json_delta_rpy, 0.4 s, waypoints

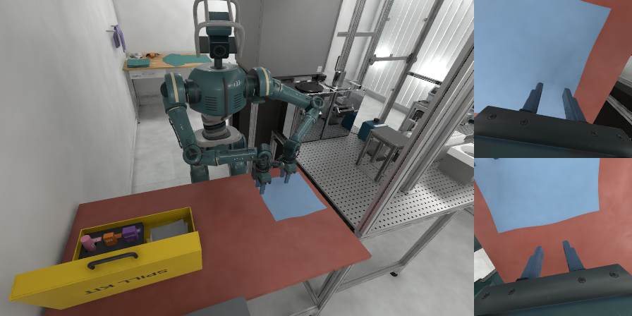R 409 91 96, 1 1 -100, 100 -3 1, 39. L 324 282 37, 1 0 -100, -100 4 -1, 39. Base. Camera 1075 -289 843, -75 29 -60, 33 94 4

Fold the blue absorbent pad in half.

{"right": {"position": {"x": -7.7, "y": 42.7, "z": -35.6}, "rotation": {"roll": 0.0, "pitch": -0.1, "yaw": 0.0}}, "left": {"position": {"x": 86.7, "y": 106.4, "z": 27.0}, "rotation": {"roll": 0.1, "pitch": 0.1, "yaw": 0.0}}}
